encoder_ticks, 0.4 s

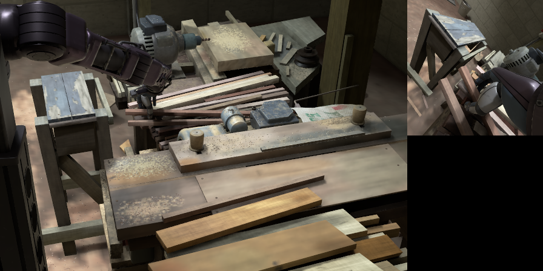R joints 46 36 -57 29 99 -33 -55, 573 -368 576, 0 -8 -100, 93 36 -3, 31, tips 13 19 104, 18 64 106, 4 61 105, -11 61 102, -24 63 92. Torso joints 549. Camera -1029 -339 1506, 84 -11 -53, -12 -99 2
2574,2460,1395,2378,3170,1671,1419,31,13,19,104,18,64,106,4,61,105,-11,61,102,-24,63,92,549

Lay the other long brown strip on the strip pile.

2582,2451,1399,2362,3172,1666,1408,29,13,19,104,18,60,105,4,61,105,-11,60,102,-23,63,92,549
